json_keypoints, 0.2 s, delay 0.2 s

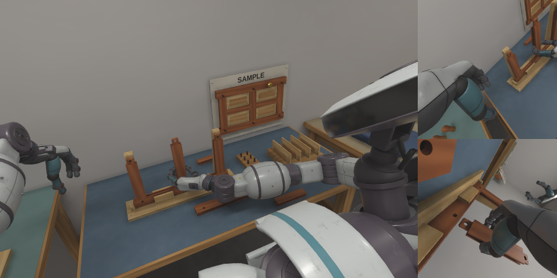R 812 220 955, 100 2 1, -2 100 0, 38, tips 22 27 153, 34 85 154, 9 86 155. L 700 618 1135, 0 0 -100, -96 30 0, 61, tips 21 -17 153, 34 -99 155, 9 -99 154. Base. Camera -65 370 1610, 82 -28 -50, -37 -93 -9
{"right": {"points": [692.1, 217.3, 953.0, 812.7, 190.9, 954.5, 811.5, 248.6, 954.6], "thumb": [22.3, 27.5, 153.1], "index": [34.1, 85.3, 154.4], "middle": [8.7, 85.8, 154.5]}, "left": {"points": [700.2, 618.0, 1254.6, 661.2, 630.5, 1134.7, 738.6, 606.5, 1134.4], "thumb": [21.3, -17.3, 153.2], "index": [33.5, -98.6, 154.8], "middle": [8.9, -99.0, 154.5]}, "base": [0.0, 0.0, 0.000]}

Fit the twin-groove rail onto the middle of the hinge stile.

{"right": {"points": [694.5, 218.3, 938.4, 815.0, 199.7, 940.7, 814.0, 242.3, 940.9], "thumb": [23.5, 52.4, 146.4], "index": [32.6, 72.2, 151.3], "middle": [8.8, 73.8, 149.5]}, "left": {"points": [700.2, 617.8, 1254.7, 661.1, 630.3, 1134.8, 738.6, 606.3, 1134.5], "thumb": [21.2, -17.4, 153.2], "index": [33.5, -98.5, 154.8], "middle": [8.8, -98.6, 154.4]}, "base": [-0.1, -0.1, 0.000]}
